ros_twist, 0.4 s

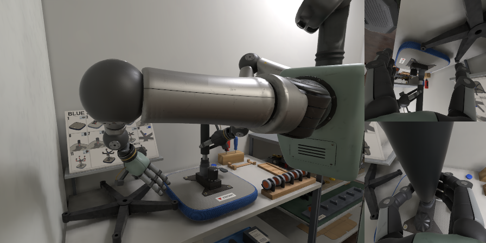R 561 -103 270, 86 -5 -51, -5 -100 2, 40, tips 0 -29 144, 23 26 147, 0 29 147, -23 27 146. L 522 291 223, 8 -54 -84, 99 13 0, 126, tips 0 76 145, 23 -74 147, 0 -74 147, -23 -74 147. Base. Camera -57 690 568, 69 -70 -17, -71 -70 -2

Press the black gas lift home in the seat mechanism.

right_twist: {linear: {x: 0.001, y: -0.001, z: 0.007}, angular: {x: 0.00, y: 0.00, z: 0.00}}
right_gripper: {position: 0.026}
right_thumb: {thumb_x: 0.000, thumb_y: 0.000, thumb_z: 0.000}
right_index: {index_x: 0.000, index_y: 0.000, index_z: 0.000}
right_middle: {middle_x: 0.000, middle_y: 0.000, middle_z: 0.000}
right_ring: {ring_x: 0.000, ring_y: 0.000, ring_z: 0.000}
left_twist: {linear: {x: 0.001, y: 0.001, z: -0.001}, angular: {x: 0.00, y: 0.00, z: 0.00}}
left_gripper: {position: 0.126}
left_thumb: {thumb_x: 0.000, thumb_y: 0.000, thumb_z: 0.000}
left_index: {index_x: 0.000, index_y: 0.000, index_z: 0.000}
left_middle: {middle_x: 0.000, middle_y: 0.000, middle_z: 0.000}
left_ring: {ring_x: 0.000, ring_y: 0.000, ring_z: 0.000}
cmd_vel: {linear: {x: 0.000, y: 0.000}, angular: {z: 0.000}}
